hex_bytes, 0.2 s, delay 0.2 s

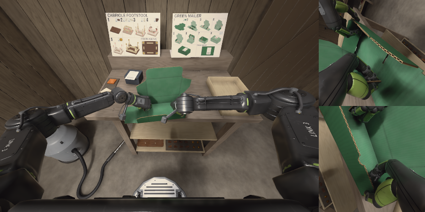R 121 498 380, 41 90 10, -44 10 89, 26, tips 16 28 123, 24 68 125, 6 70 124, -10 40 64, -21 40 57. L -85 531 442, 1 90 44, -100 0 4, 0, tips 13 -33 124, 22 -43 123, 6 -47 122, -10 -44 55, -22 -42 51. Base. Head 0 49. Camera 1409, 0 75 66, 100 0 0

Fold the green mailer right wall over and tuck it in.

80081C821809807805EA08058207F67FE7ED7FA8017F17FC8017FF7EC8008027EF800800800800800800FFF800800800800800800800800800800800800800800800800800800800800
